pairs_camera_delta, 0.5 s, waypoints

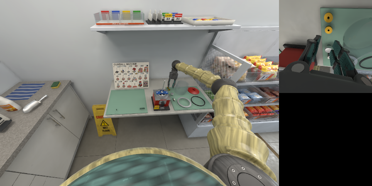R 351 -82 1043, -8 89 44, 98 16 -14, 37. Base. Head -14 44. Camera 761, 0 -72 -70

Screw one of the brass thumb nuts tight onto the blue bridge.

position x=+2 y=+7 z=+19 rotation rx=-1.9 ry=+0.2 rz=-1.0 | base forward=+0 left=+0 turn_left=+0.0
